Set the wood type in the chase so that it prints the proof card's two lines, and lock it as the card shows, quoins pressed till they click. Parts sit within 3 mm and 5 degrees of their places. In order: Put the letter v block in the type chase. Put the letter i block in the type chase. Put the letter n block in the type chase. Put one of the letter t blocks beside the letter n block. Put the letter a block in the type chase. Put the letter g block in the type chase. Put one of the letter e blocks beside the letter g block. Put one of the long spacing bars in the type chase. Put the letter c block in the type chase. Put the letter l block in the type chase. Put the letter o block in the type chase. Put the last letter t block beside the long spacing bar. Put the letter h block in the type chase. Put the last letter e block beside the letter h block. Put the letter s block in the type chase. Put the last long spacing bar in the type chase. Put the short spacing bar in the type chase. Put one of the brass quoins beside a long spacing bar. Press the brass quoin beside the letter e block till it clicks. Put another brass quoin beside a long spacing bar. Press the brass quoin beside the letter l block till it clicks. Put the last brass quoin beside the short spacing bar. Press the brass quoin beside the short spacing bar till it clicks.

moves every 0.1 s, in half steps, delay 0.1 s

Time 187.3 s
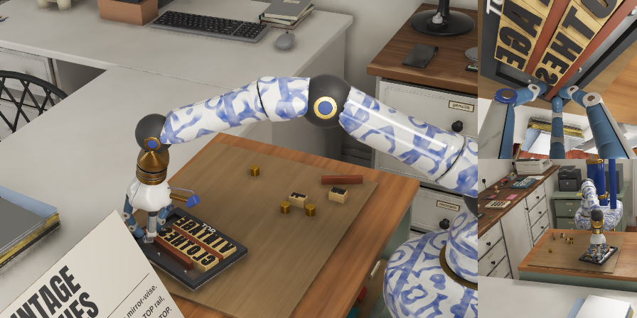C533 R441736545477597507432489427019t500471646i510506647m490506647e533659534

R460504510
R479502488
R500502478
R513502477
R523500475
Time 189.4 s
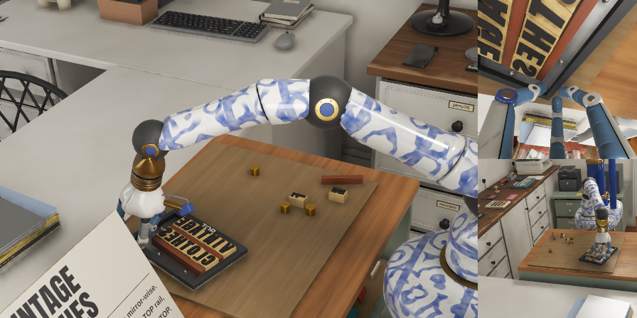C533 R438736536475597507432488427018t500472646i510506647m490506647e532658529

R534500452
R555500440
R563502437
R559502441
R541502471
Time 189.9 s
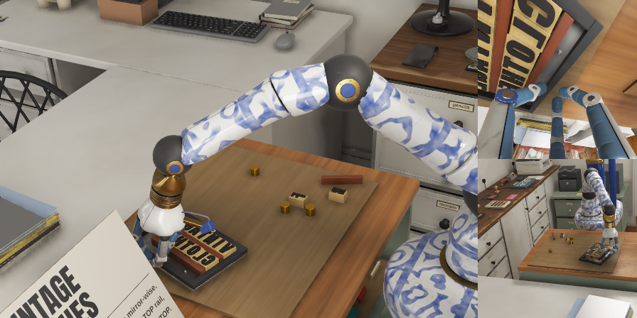C533 R451736521474596507432487427018t500472646i510506647m490506647e541643522

R521502499
R509504509
R506502505
hold
hold
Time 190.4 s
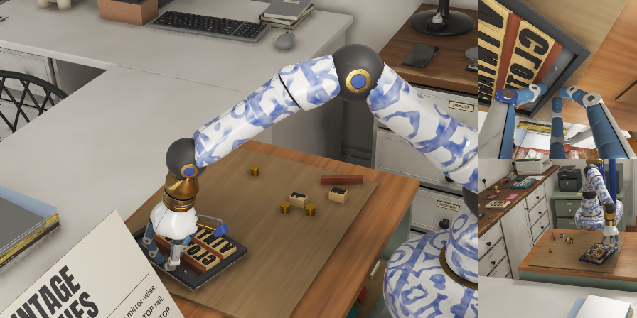C533 R455736521475597507433488427018t500473646i510506647m490506647e543641523

R496500498t500498501
R495498497
R495500496
hold
R500502500t500501500
